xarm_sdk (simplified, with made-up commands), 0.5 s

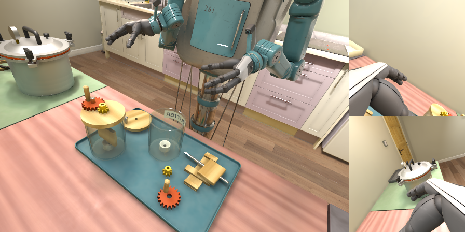R 383 -246 320, 88 -2 -47, -7 -99 -10, 96, tips 15 -12 123, 21 106 124, 4 106 125. L 383 116 315, 50 -80 -34, -84 -55 4, 96, tips 15 12 123, 21 -106 124, 4 -106 125. Base. Camera 845 303 532, -69 -41 -60, -58 81 11
right.set_servo_cartesian([383.2, -246.1, 319.7, -167.5, -61.0, -15.2])
right.set_gripper_position(850)
right.move_thumb(15.0, -12.0, 123.1)
right.move_index(21.2, 105.6, 124.2)
right.move_middle(4.0, 106.3, 125.3)
left.set_servo_cartesian([382.7, 116.4, 315.3, 172.4, -70.2, -49.7])
left.set_gripper_position(850)
left.move_thumb(15.1, 11.9, 123.1)
left.move_index(21.2, -105.6, 124.2)
left.move_middle(4.1, -106.2, 125.3)
base.move(0.0, 0.0, 0.0)

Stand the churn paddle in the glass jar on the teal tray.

right.set_servo_cartesian([383.4, -247.5, 291.7, -167.6, -61.0, -15.2])
left.set_servo_cartesian([383.2, 116.1, 287.6, 172.5, -70.2, -49.8])
base.move(0.0, -0.1, 0.0)
